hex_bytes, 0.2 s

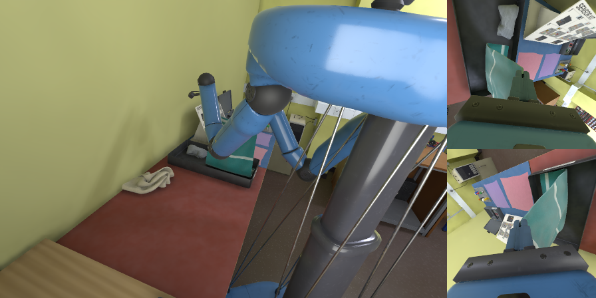R 230 377 1055, 4 73 69, -38 65 -66, 3. L -11 376 1140, 18 83 53, 26 -56 78, 3. Base. Camera 704, 6 45 89, 99 -14 0

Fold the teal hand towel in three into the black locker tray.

85F8079E771386F7C5FF27FA81A9F38B1802809FFF800800800
